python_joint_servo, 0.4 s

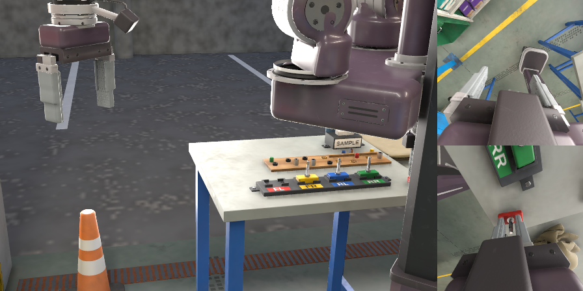R joints 110 64 30 105 1 -19 -146, -25 -423 36, -1 -1 -100, 57 -82 0, 24. L joints 43 16 18 107 0 39 -43, 322 432 357, 0 0 -100, 0 -100 0, 94. Torso joints 940. Base. Camera -262 970 562, 50 -80 -33, -85 -53 1
right.servo_j([1.916, 1.119, 0.517, 1.826, 0.016, -0.329, -2.540])
right.gripper.move(0.024)
left.servo_j([0.748, 0.280, 0.310, 1.872, -0.001, 0.681, -0.748])
left.gripper.move(0.094)
torso.move(0.940)
base.move(0.000, 0.000, 0.000)

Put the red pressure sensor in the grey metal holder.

right.servo_j([1.911, 1.120, 0.516, 1.824, 0.016, -0.327, -2.535])
